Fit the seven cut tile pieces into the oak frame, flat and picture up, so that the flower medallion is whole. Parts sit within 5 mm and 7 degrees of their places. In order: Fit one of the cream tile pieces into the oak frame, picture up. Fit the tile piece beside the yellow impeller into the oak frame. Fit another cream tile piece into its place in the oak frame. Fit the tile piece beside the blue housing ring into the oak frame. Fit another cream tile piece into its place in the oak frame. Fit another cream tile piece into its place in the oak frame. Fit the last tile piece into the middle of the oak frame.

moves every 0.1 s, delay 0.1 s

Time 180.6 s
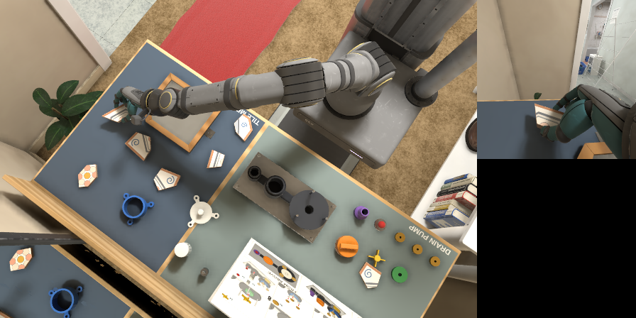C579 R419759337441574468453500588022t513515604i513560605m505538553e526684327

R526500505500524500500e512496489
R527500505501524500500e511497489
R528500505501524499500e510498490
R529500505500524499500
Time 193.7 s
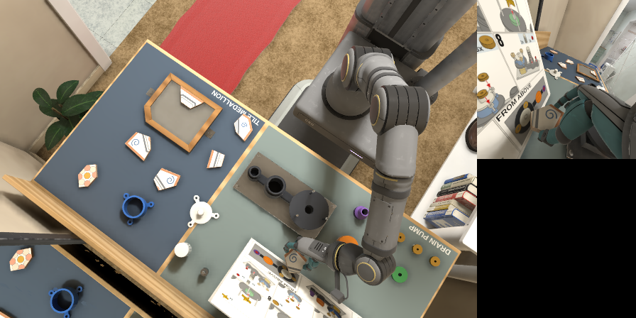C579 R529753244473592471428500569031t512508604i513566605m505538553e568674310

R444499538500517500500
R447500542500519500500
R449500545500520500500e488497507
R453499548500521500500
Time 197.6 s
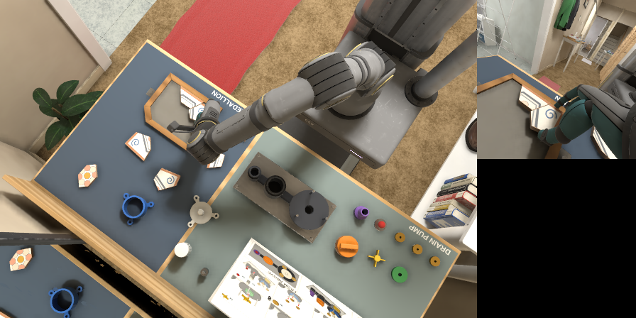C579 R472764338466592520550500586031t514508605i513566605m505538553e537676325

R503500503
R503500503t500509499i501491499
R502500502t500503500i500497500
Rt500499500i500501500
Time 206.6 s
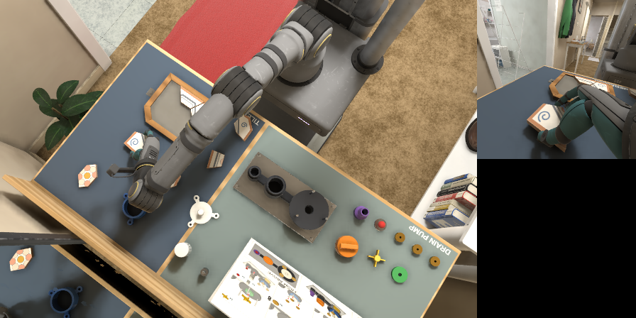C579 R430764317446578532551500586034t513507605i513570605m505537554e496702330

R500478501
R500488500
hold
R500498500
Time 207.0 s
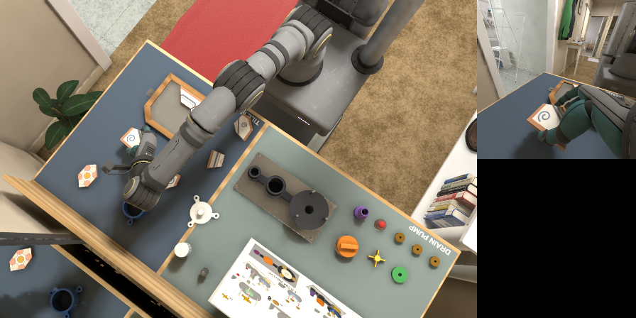C579 R430756317446578532551500586035t513507605i513570605m505538552e497698331

hold
hold
B499497500
B495489500
B490476501
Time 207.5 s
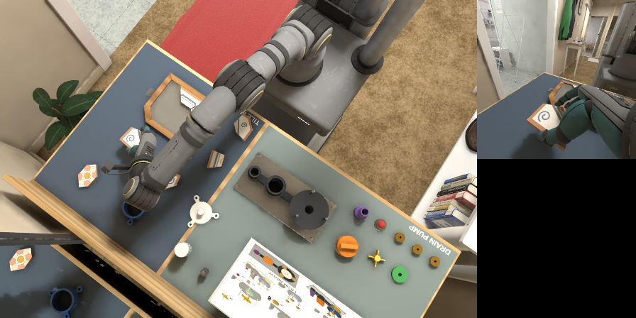C579 R430755317446578532551500586035t513507605i513570605m505538552e497698331

B484463501
B480452501
B477444501
Rt502512499i500489499 B475440502
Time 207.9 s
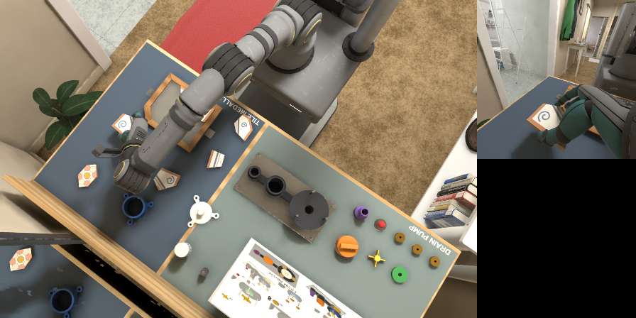C579 R423755329446578532551500586035t513507605i513570605m505538552e490698343

B474438502
B475440501
B477445501
B481454501
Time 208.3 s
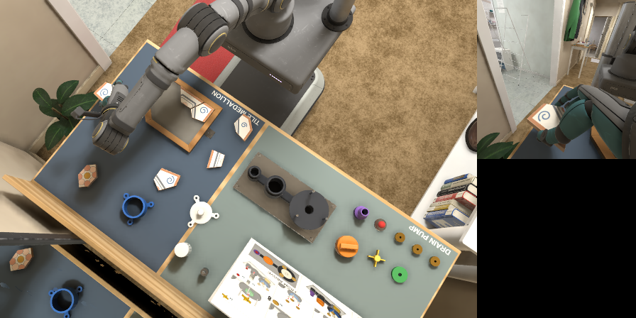C579 R411755348446578532551500586035t514507605i512570605m505538552e476698365

B485464501
B490476501
hold
hold
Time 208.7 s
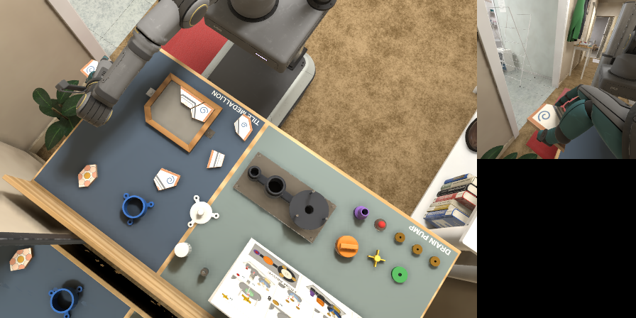C579 R400755366446578531551500586035t514507605i512570605m505538552e467698380

hold
Rt499511499
hold
hold
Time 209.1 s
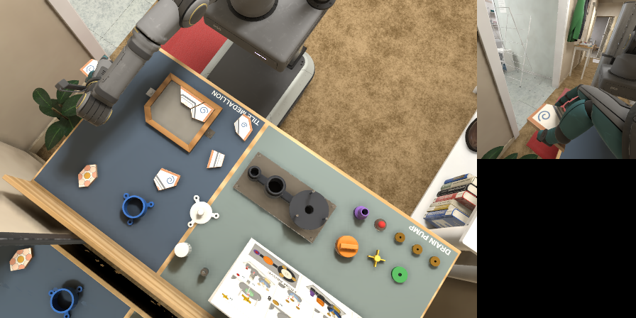C579 R400755365446578531550500586035t514507605i512570605m505538552e467698380

hold
R503499499500498500500
R507499497500495500500
R513499493500490500500
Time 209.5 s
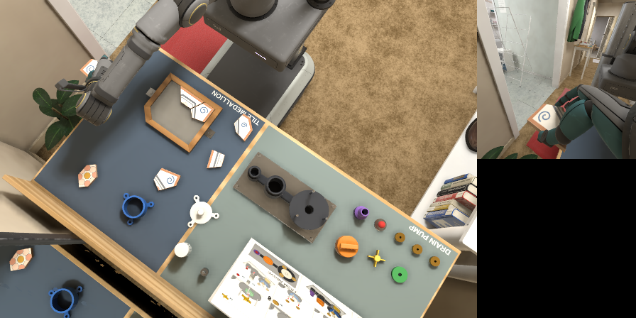C579 R400755365446578531550500586035t513507604i512570605m505538552e467698380

R519500489500485500500
R525500486500481500500
R530499484500478500500
R531499484500477500500
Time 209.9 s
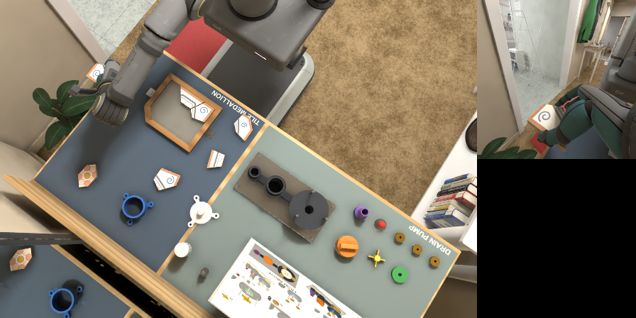C579 R405755362442578524539500592035t513507604i512570605m505538552e473690380

R532499483500476499500
R531500483500476499500
R531499483500476499500
R531500483500477500500
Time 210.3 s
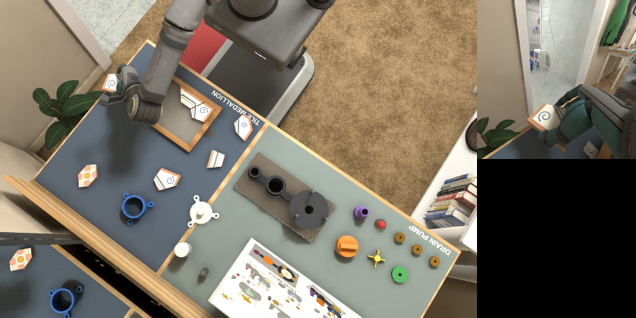C579 R417755355438578506509500600035t513507604i512570605m505538552e481681383

R531499483500477500500
R531500483500477500500
R530499483500476499500
R530500484500476499500
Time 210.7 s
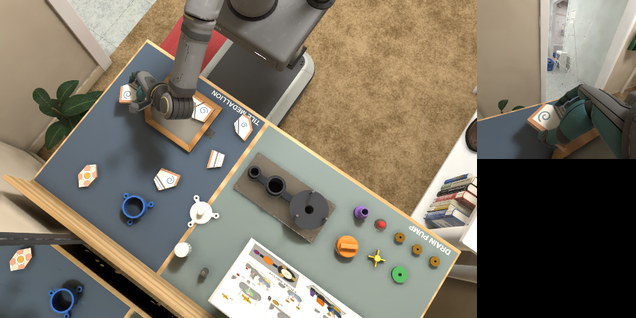C579 R427755349438578488481500598035t513507604i512570605m505538552e489674387

R530500483500476499500
R530500484500476500500
R530499483500476500500
R529499483500476500500
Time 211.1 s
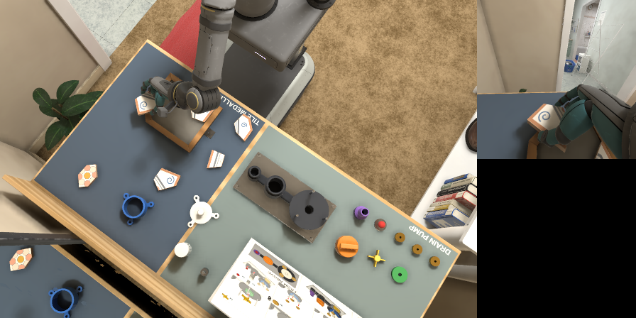C579 R437755343444578473457500590035t513507604i512570605m505538552e494670391

R529499482500476500500
R529500482500476500500
R529501483500477500500
R528503483500477499500
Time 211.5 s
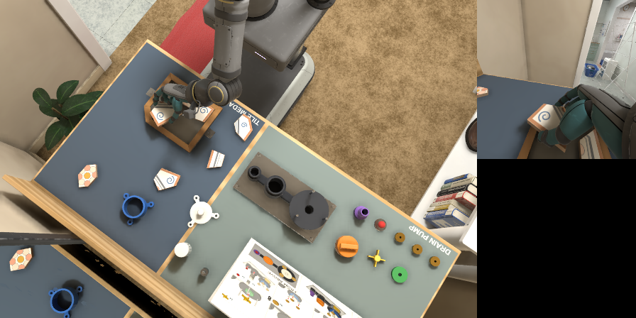C579 R449755336455578457430500572035t513507604i512570605m505538552e498667395

R526505484500478499500
R523508485500480499500
R519512488500484500500
R512514492500490500500
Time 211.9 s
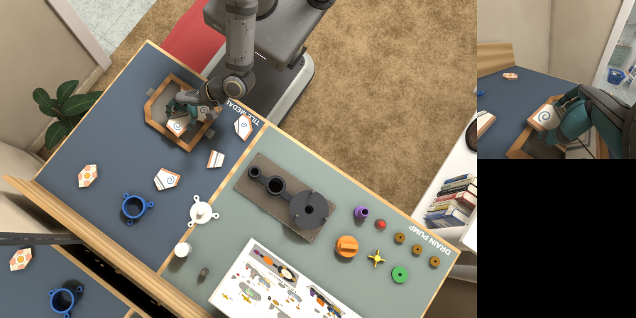C579 R459757330468578447414500551035t513507604i512570605m505538552e500665397

R506513496500494500500
R501508499
hold
R499501501
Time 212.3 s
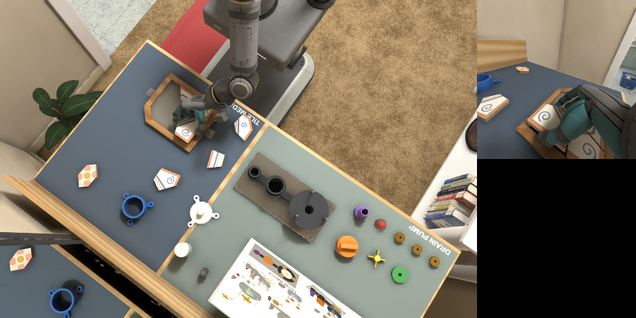C579 R462761327473578444410500543035t513507604i512570605m505538552e500667395

hold
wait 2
R498501501
R498502501500499500500
R497503501
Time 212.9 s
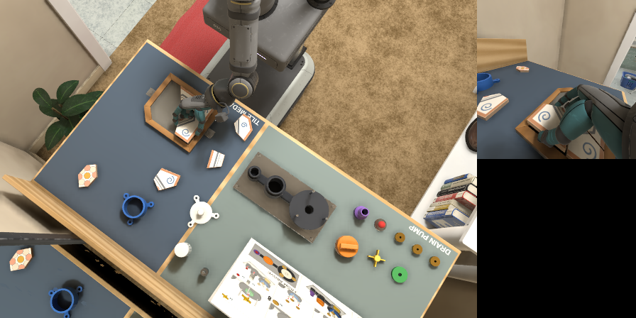C579 R462762328474578444409500542035t513507604i512570605m505538552e500667395

R498504501
R499504500
R500503500
R500502501
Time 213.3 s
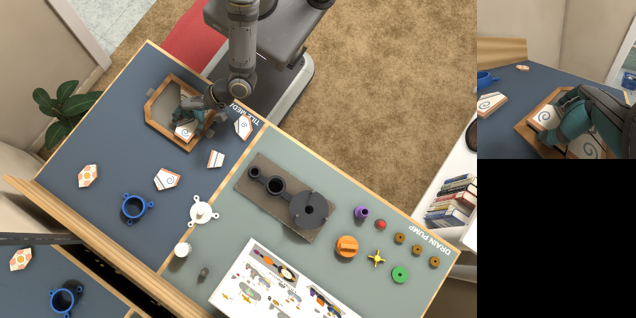C579 R462763328474578444409500542035t513507604i512570605m505538552e500667394

hold
R499501502
R499501501
R499502500
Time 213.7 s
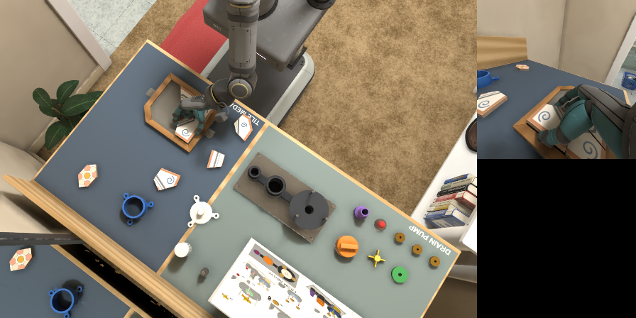C579 R462764328474578444409500542035t513507604i512570605m505538552e500667394

R499502500
hold
R500501499
R500500499
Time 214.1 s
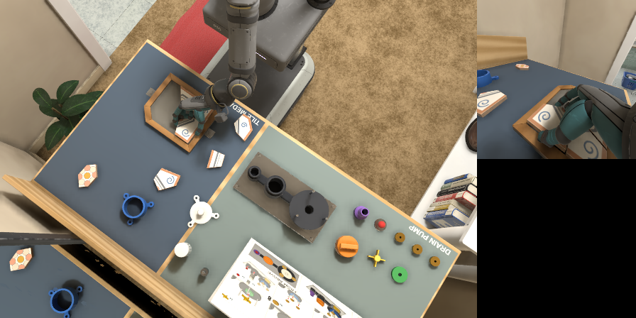C579 R462765328474578444409500542035t513507604i512570605m505538552e500668393

Rt500509500i501492500
Rt500503500i500497500
Rt500499500i500501500
Rt500498500i500501500
Rt500498500i500502500
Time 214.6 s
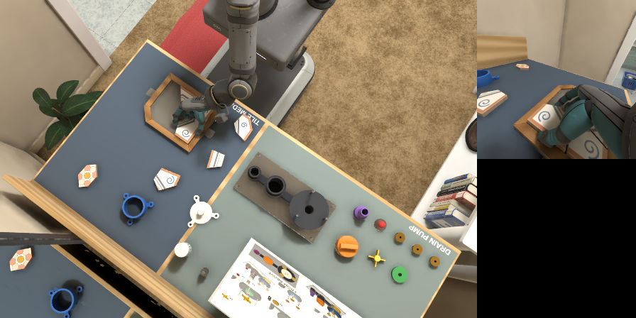C579 R462765328474578444409500542035t513507604i512571605m505538552e500668393

Rt500497500i500502500
Rt500497500i500503500
R499500500
hold
hold
Rt500499500
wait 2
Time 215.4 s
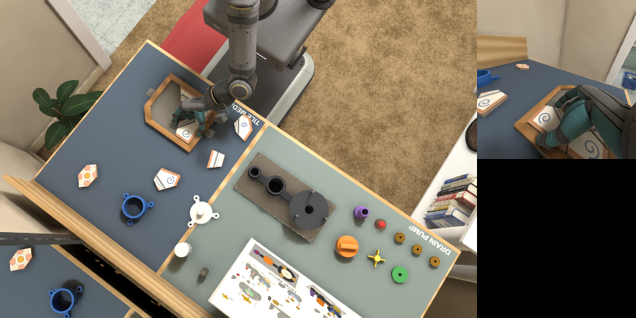C579 R462765328474578444409500542042t513502604i512575605m505538552e500668393

R500495500
R499490499t500497500i500504500m500499502
R497484493499499500500t500496500i500505500m500499505
R493482485t500497500
R488485470499497500500m500500505
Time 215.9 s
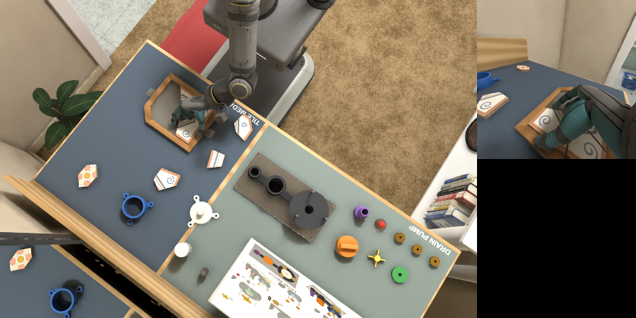C579 R462762327474578443409500541045t513500604i512578605m505537554e500667394

R483490458499497500500m500500505
R480496451499496501500m500500505
R480500451498496501500
R482501457
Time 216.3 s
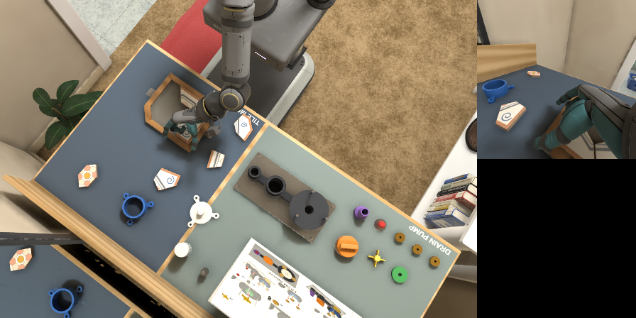C579 R457758315476578442408500538048t513498604i512580605m505537561e498669390

R485501465499497500500
R489501475499498500500
R493500484
R496500492
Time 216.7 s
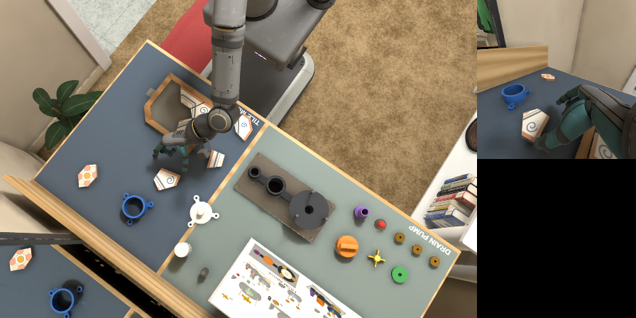C579 R452759302478577440406500535048t513498604i512580605m505537562e494675383

hold
hold
hold
R498503496
R497507491
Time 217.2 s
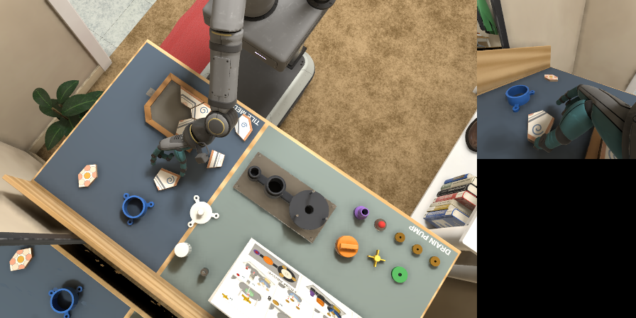C579 R451759299478577440406500535048t513498604i512580605m505537562e494677382

R495516486
R494522486
R495522490
R497517495
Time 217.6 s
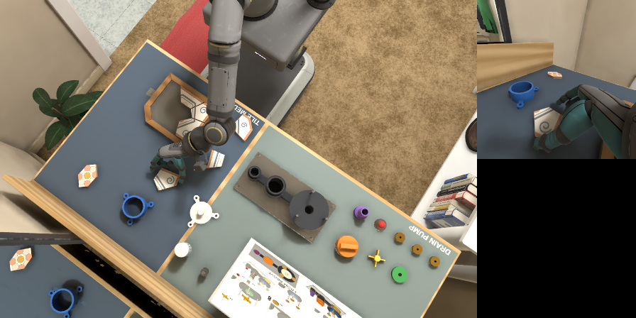C579 R449764295478577440406500535048t513498604i512580605m505537562e493681378

hold
R500504500
hold
Rt500503500i501498500
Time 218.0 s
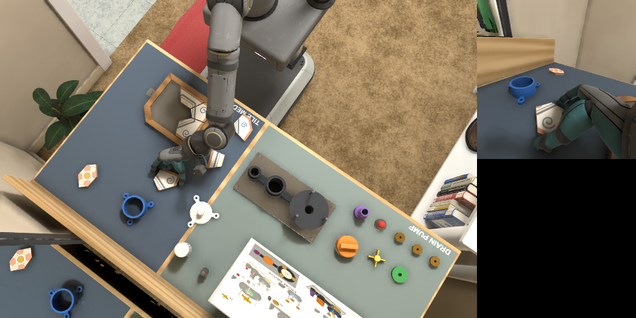C579 R449768294478577440406500535048t513498604i512580605m505537562e492684376

Rt500505500i501496500
Rt500505500
Rt500505500i500496500
Rt500505500i500495500
Rt500505500
Rt500502500i500498500
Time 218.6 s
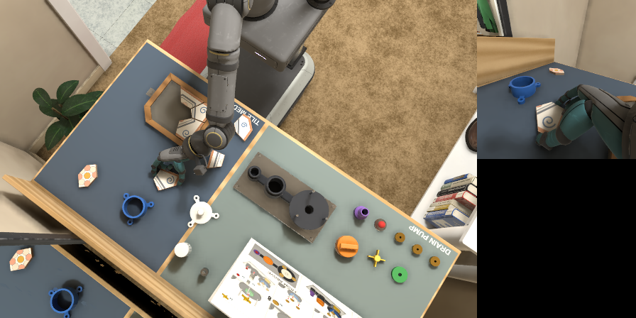C579 R449768294478577440406500535040t513504604i513575605m505537562e492684375

Rt500506500i500494500m500500499
Rt500510500i500490500m500500497
Rt501511500i501489500
Rt501512500i501488500m500500497
Ri501488500m500500497
hold
Rm500500497
hold
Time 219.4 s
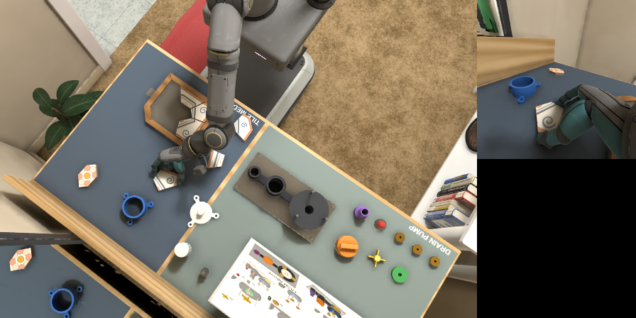C579 R449768294478577440406500535038t513505605i513573605m505537556e492684375

hold
R500494500m500500498
R499486500
R496473498500498500500
R492463495500496500500m500501498
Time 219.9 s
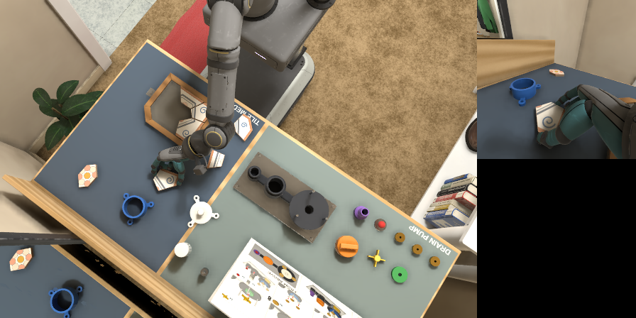C579 R449765294478577440406500535038t513505605i513573605m506537554e492683376

R484459490500490500500
R476461487499485500500
R471470487499480500500
R470479489499478500500
